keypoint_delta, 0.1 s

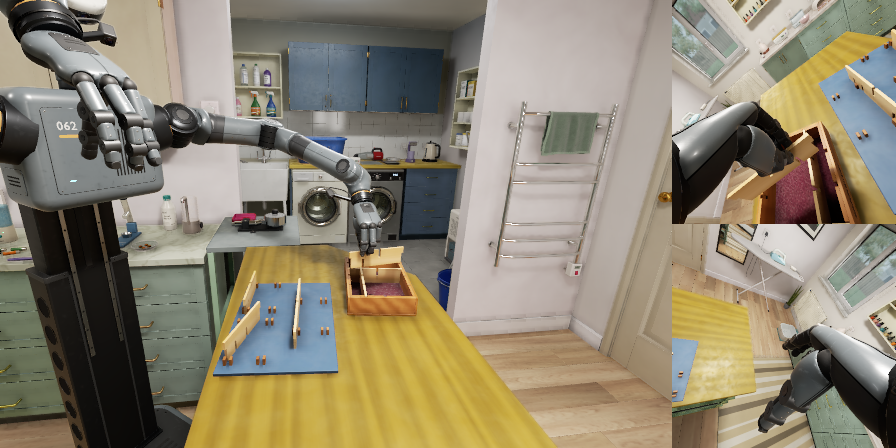R -272 44 422, 0 100 0, 87 0 -49, 96, tips 17 -13 122, 29 106 123, 6 107 125, -18 107 121. L 86 354 896, 2 100 -9, -29 9 95, 0, tips 16 -39 123, 24 -55 124, 6 -54 124, -13 -42 57. Base. Camera 1363, 1 30 96, 100 -2 0

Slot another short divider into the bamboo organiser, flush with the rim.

R499500501t500500500 L503500565499500501492500500t505472487i499515493m500515492r500501500 B500500500
